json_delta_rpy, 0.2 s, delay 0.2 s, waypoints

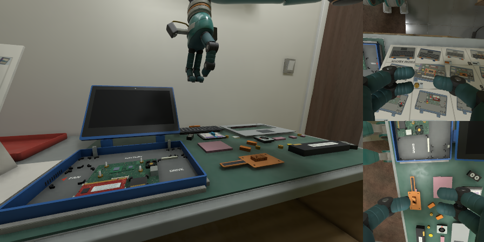R 488 -154 212, -16 1 -99, 99 0 -16, 34, tips 0 -26 130, 12 26 131, -12 25 131. L 371 342 248, 0 1 -100, 1 100 1, 24, tips 0 22 129, 12 -20 131, -12 -20 130. Base. Camera 188 -23 164, 95 -25 -18, -25 -97 0

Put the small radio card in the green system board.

{"right": {"position": {"x": 27.9, "y": -46.1, "z": -20.3}, "rotation": {"roll": -0.2, "pitch": 1.6, "yaw": 0.1}, "thumb": {"thumb_x": 0.0, "thumb_y": 0.5, "thumb_z": -0.1}, "index": {"index_x": 0.0, "index_y": 0.1, "index_z": -0.1}, "middle": {"middle_x": 0.0, "middle_y": -0.3, "middle_z": 0.8}}, "left": {"position": {"x": -0.8, "y": -1.1, "z": 0.5}, "rotation": {"roll": -0.3, "pitch": 0.1, "yaw": 0.1}, "thumb": {"thumb_x": 0.0, "thumb_y": 0.6, "thumb_z": 0.0}, "index": {"index_x": 0.0, "index_y": -0.2, "index_z": 0.5}, "middle": {"middle_x": 0.0, "middle_y": 0.1, "middle_z": 0.1}}, "base": {"forward": 0.1, "left": -0.4, "turn_left": 0.0}}
